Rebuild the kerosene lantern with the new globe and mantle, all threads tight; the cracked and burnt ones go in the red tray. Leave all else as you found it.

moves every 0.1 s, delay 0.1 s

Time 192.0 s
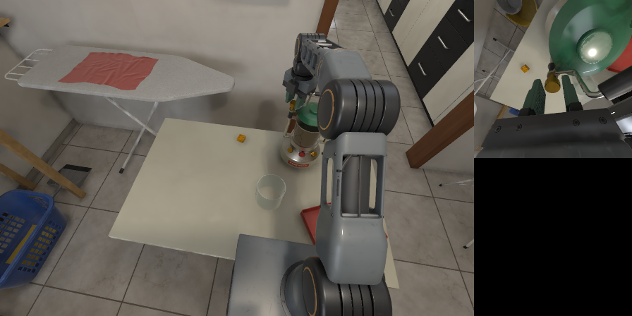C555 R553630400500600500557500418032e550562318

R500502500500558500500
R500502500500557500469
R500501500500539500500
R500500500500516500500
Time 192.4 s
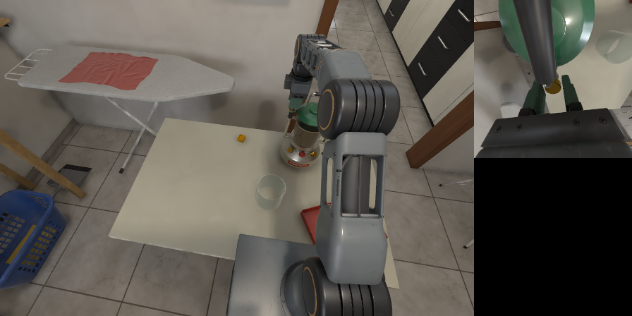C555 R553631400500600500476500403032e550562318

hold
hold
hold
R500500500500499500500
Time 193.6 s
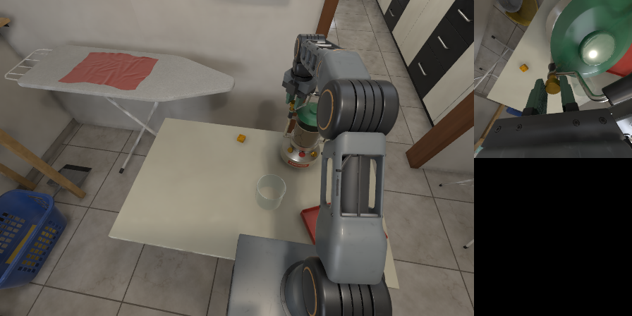C555 R553631400500600500575500434025e550562318

R501500499500441501500
R501500499500441501500
R501500499500441500500
R501500499500442501500
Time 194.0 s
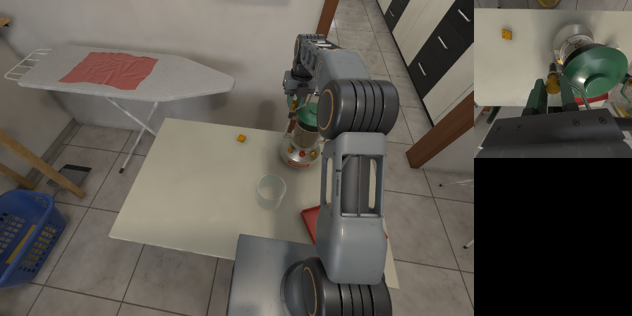C555 R553631400500600500599500514025e550562318

R501500499500442501500
R501500499500442501500
R501500500499442501500
R501500500499442500500
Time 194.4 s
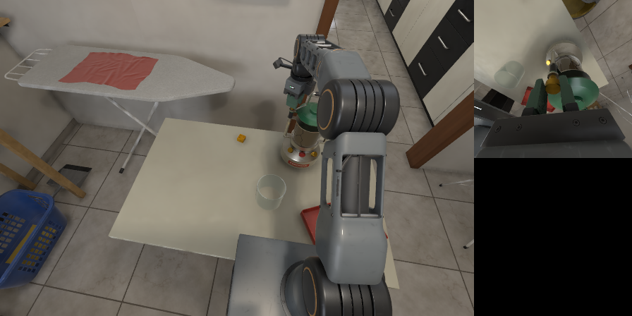C555 R553631400500600500555500583025e550562318

R501500500500442500500
R501500500500441501500
R501500500500441501500
R502500500500442500500
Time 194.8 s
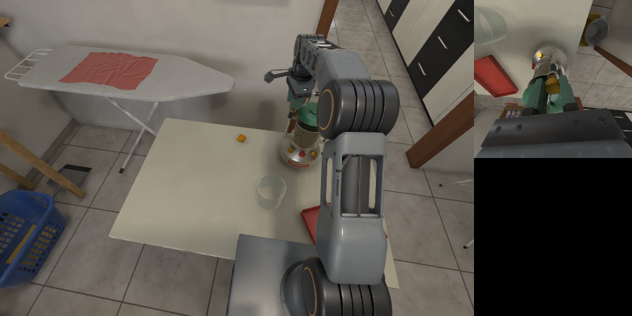C555 R552631400500600500474500597025e550562318

R501500500500442500500
R501500500500443500500
R501500500500460500500
R501500500500483500500
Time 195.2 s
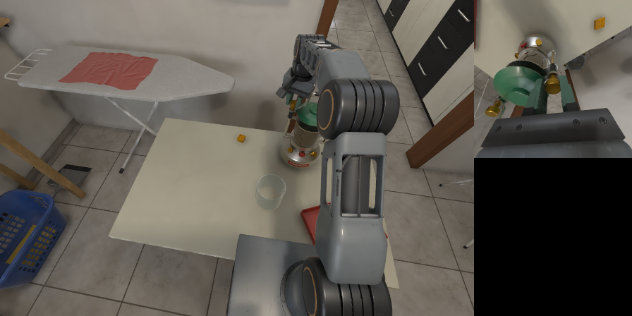C555 R553631400500600500412500548025e550562318

R501500500500496500500
hold
R501500500500500500510
R501500501500500500507
hold
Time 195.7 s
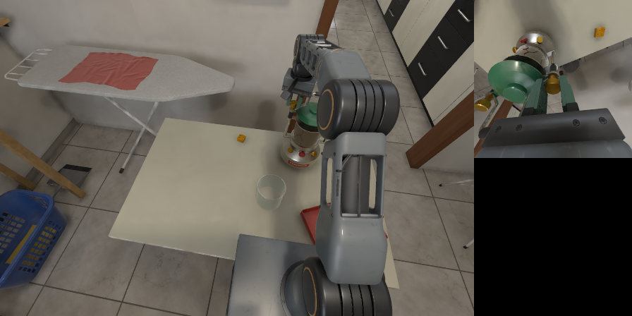C555 R553631400500600500409500541025e550562318

hold
R500500500500502500500
R500499499500520500500
R500498500500542500500
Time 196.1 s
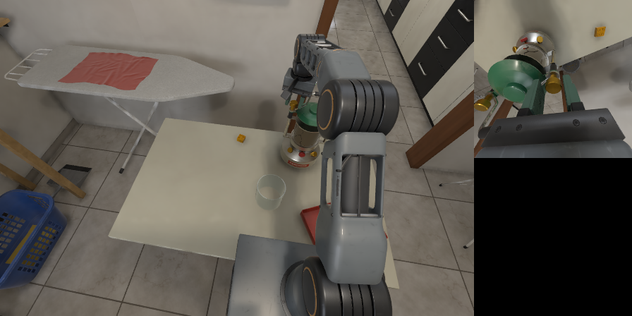C555 R553631400500600500409500541035e550562318

R500498500500555499500
R500498500500558499500
R500499500500558499500
R500500500500558500500
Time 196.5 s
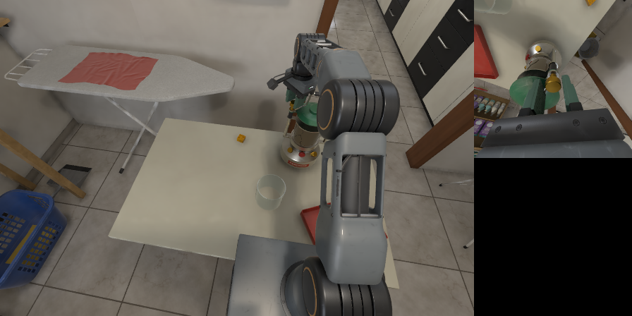C555 R553630400500600500458500591032e550562318

R500500500500558500500
R500500500500559499500
R500500500500559499500
R500500500500559500500
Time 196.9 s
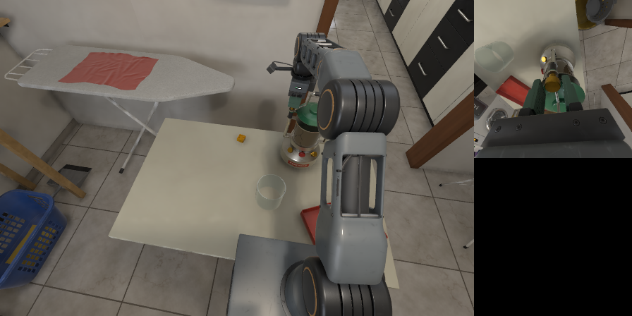C555 R553630400500600500540500592032e550562318

R500500500500558500500
R500500499500558500500
R500500500500558499500
R500500500500559499500
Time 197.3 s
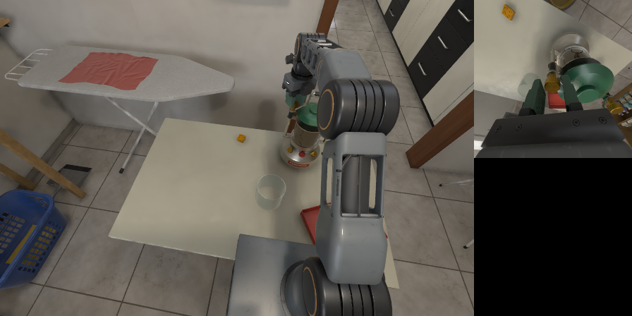C555 R553630400500600500595500531032e550562318

R500500500500559500500
R500500500500558500500
R500500500500558500500
R500500500500558499500
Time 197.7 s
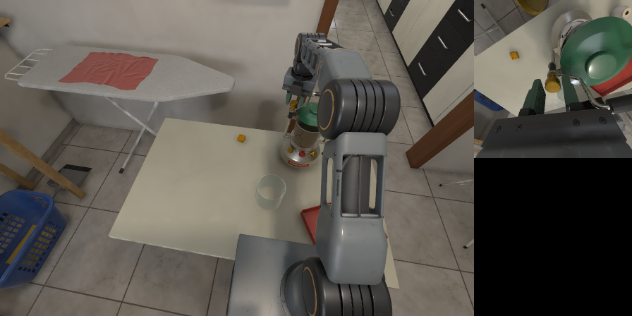C555 R553630400500600500586500448032e550562318

R500500500500558499500
R500501500500559500500
R500502500500559500500
R501502500500557499468
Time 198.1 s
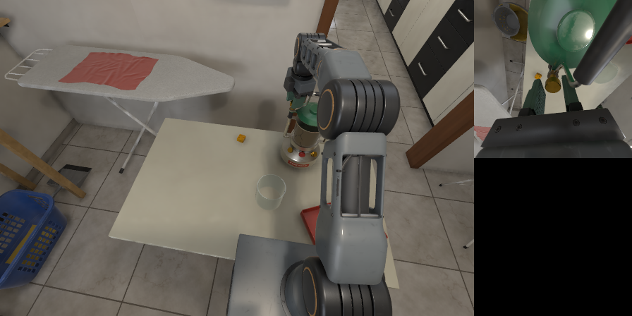C555 R553630400500600500518500402032e550562318

R500501500500539499500
R500500500500517500500
R500500500
hold
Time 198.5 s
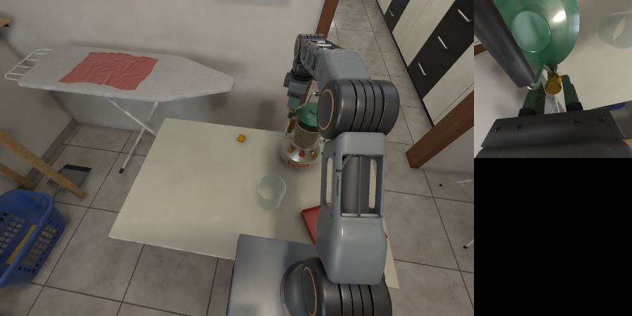C555 R553631400500600500463500407032e550562318

hold
R500500500501498500500
R500500500500481500500
R500500500500459500500
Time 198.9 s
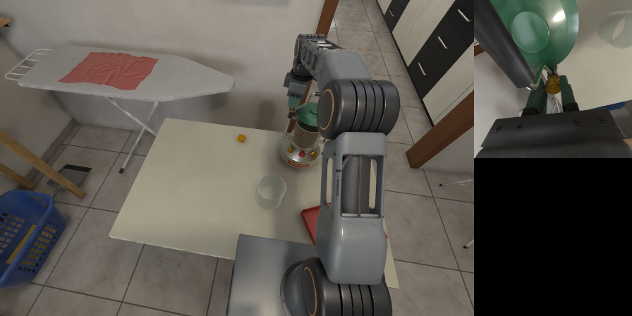C555 R553631400500600500463500407025e550562317

R500500500500446500500
R500500500500442501500
R500500500500441501500
R500500500500441501500
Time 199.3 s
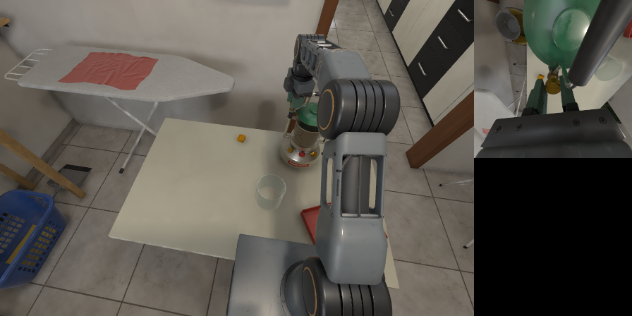C555 R553631400500600500531500405025e550562318

R500500499500442500500
R500500499500442500500
R500500499500441501500
R501500499499441501500
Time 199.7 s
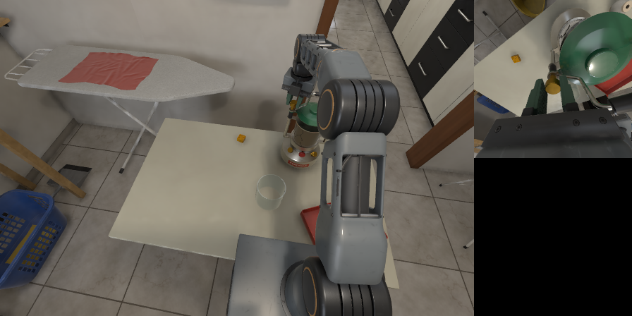C555 R553631400500600500592500461025e550562317

R501500499499441500500
R501500499500441500500
R501500499500441501500
R501500499500442501500
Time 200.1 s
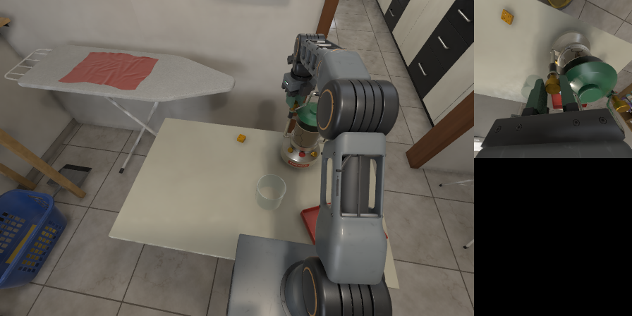C555 R553631400500600500590500544025e550562318

R501500499500442500500
R501500499500442500500
R502500500499441500500
R502500500499441500500
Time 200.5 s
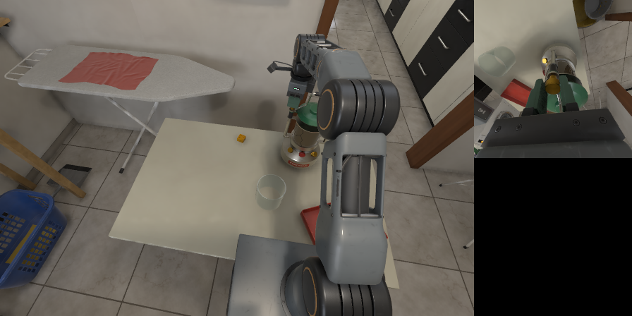C555 R552631400500600500527500596025e550561317

R502500500500441500500
R502500500500442500500
R502499500500442500500
R501498500500443501500
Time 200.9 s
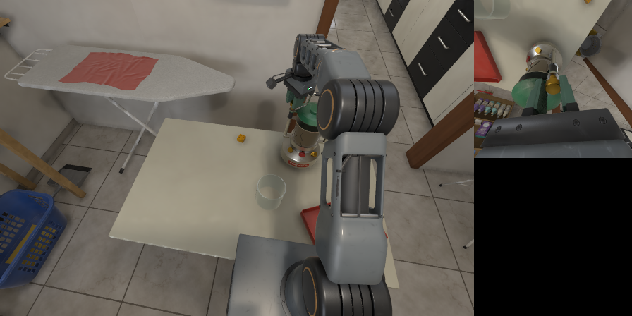C555 R553631400500600500445500584025e550562318

R501497500500460500500
R501498500500483500500
hold
R501500500500500500500
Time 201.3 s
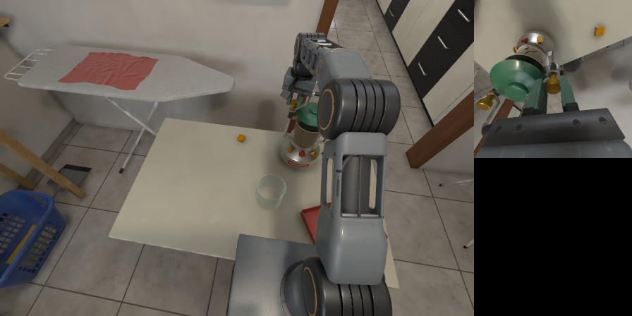C555 R553630400500600500409500541025e550561317

hold
hold
R500490500
R500482500500501500500
R498482500500507500500
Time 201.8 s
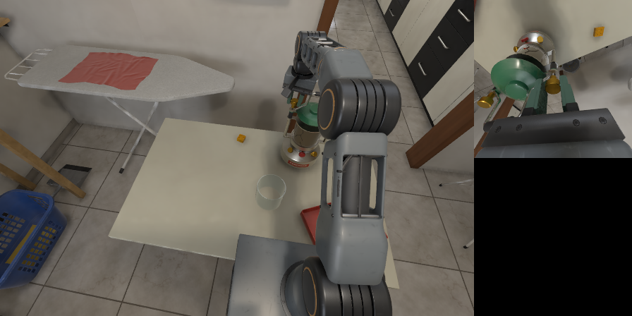C555 R553627400500600500409500541025e550561317

R494489500500516500500
R488497500500526500500
R484503499500533499500
R479510499500538499500
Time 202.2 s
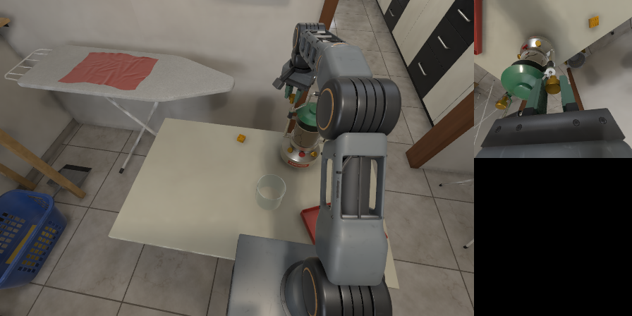C555 R549624400500600500424500565025e549560316

R474517499500540500500
R467524498500543500500
R461531497500546500500
R457538497500548500500
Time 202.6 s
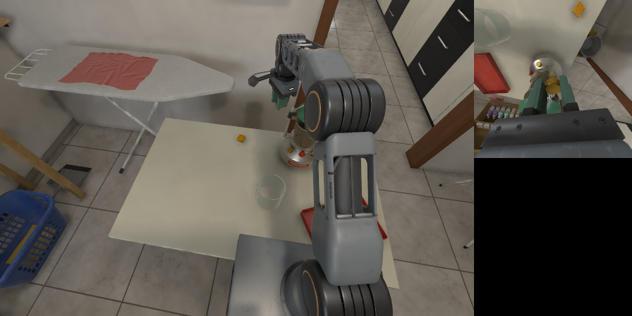C555 R537632399500600500474500596025e544561317

R456541498501548500500
R455544497501547500500
R456545497500546500500
R458547497500545500500
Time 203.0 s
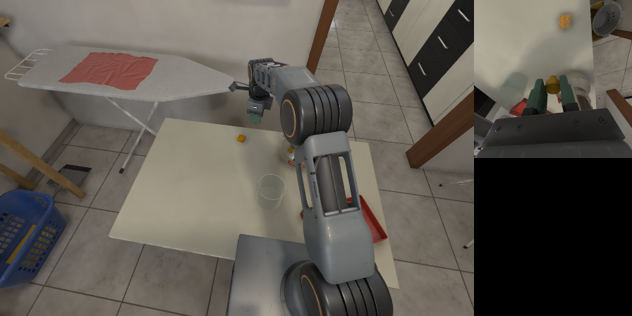C555 R518650398500600500540500591025e536567321

R460548498500546500500
R461549498501547500500
R464549498501547500500
R470546498500546500500
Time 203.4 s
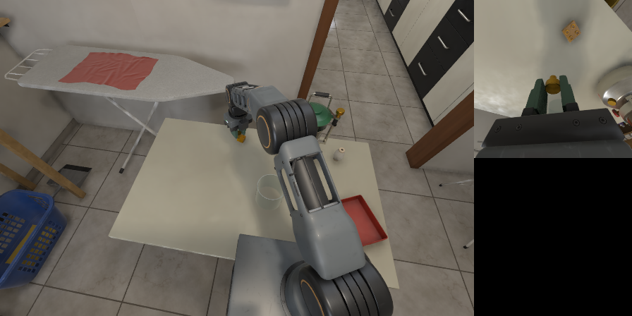C555 R501670397500600500589500546025e526580325

R477540499500541500500
R483536499500533500500
R488533499501525500500
R494526500501514501500
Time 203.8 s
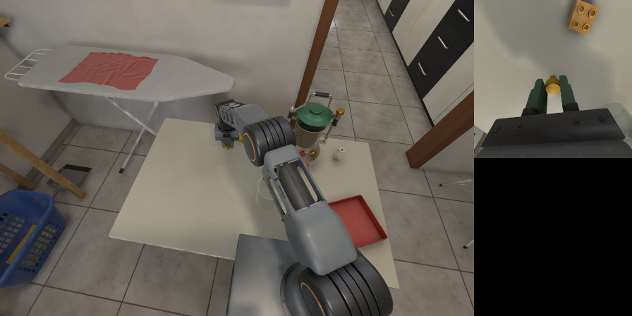C555 R492688397500600500600500493025e520595328

R498518500
R500511500
R500506500
hold
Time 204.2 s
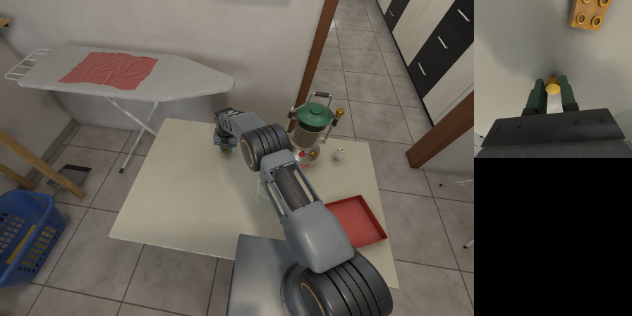C555 R491695397499600500599501486025e519602329

hold
hold
R501501500
R501502500
R501503500
R500500500
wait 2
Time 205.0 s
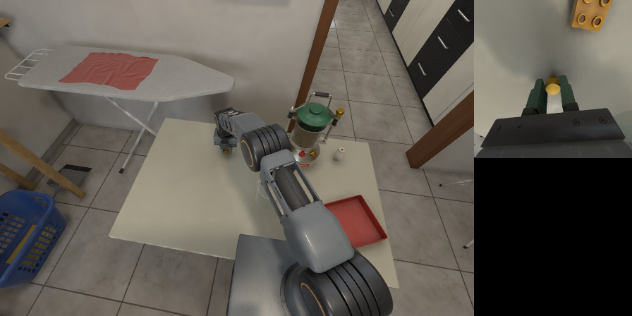C555 R491695397499600500599501486025e519602329

hold
hold
hold
R501500500500500500510
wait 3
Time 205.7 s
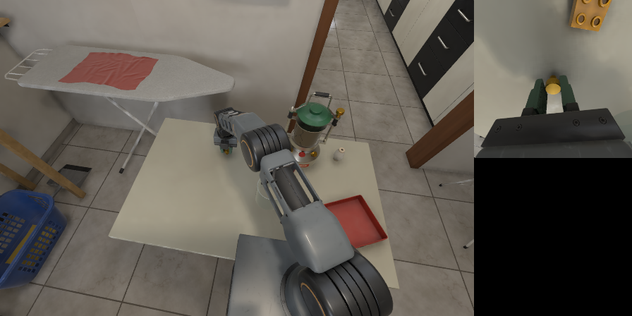C555 R491695397499600500599501486030e519602329

hold
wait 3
R500491500
R501480500500501500500
R504468500500507500500
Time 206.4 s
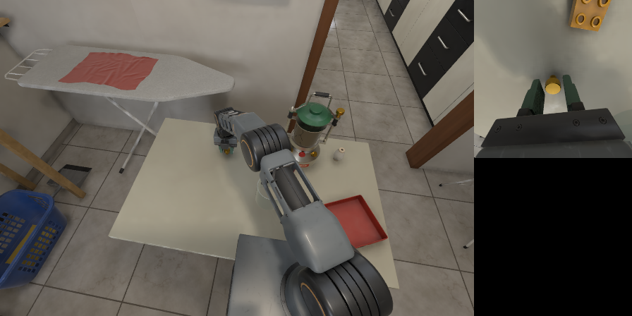C555 R491694397499600500599501486035e519601329

R509460500500515500500
R517452499500525500500
R525447498499534500500
R533445498499538500500
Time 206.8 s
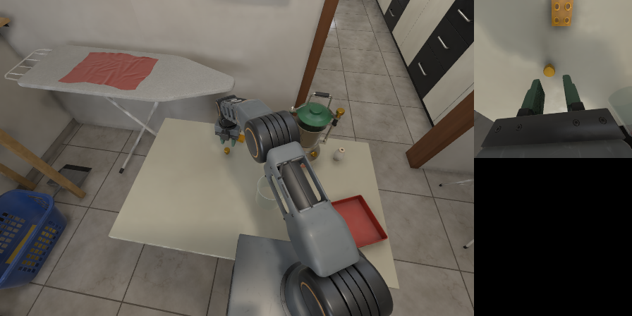C555 R495678396499600501594501466035e521587327

R538445498500538499500
R542446498500536499500
R544447498500534500500
R546450498499533500500
